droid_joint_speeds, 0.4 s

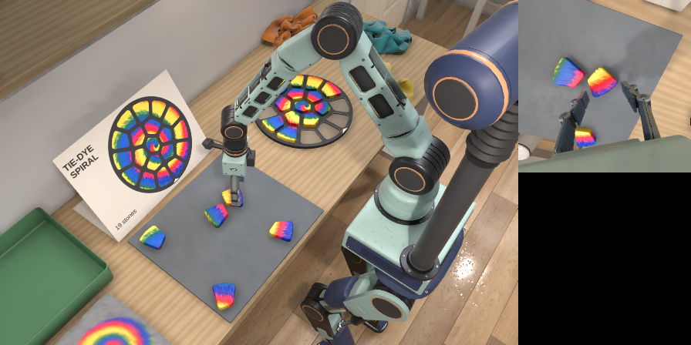R joints -3 38 21 113 -23 33 8, 449 152 58, -1 1 -100, 52 -86 -1, 75. Torso joints 375. Base. Camera -95 760 1224, 36 -47 -80, -79 -61 0

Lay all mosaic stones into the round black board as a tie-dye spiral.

[-0.04, 0.10, -0.06, -0.01, -0.05, -0.09, 0.02, 0.46, 0.000, 0.000, 0.000, 0.000]
